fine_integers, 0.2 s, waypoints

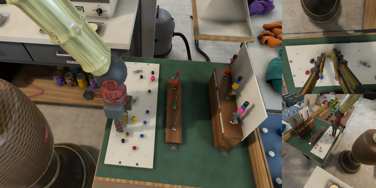R 490 -38 24, 0 0 -100, 27 96 0, 21. Camera 514 -365 665, 9 57 -82, 99 -16 -1
49039,-3811,2396,4214,31121,4,2097

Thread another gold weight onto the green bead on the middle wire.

49040,-3812,2398,4213,31108,13,823
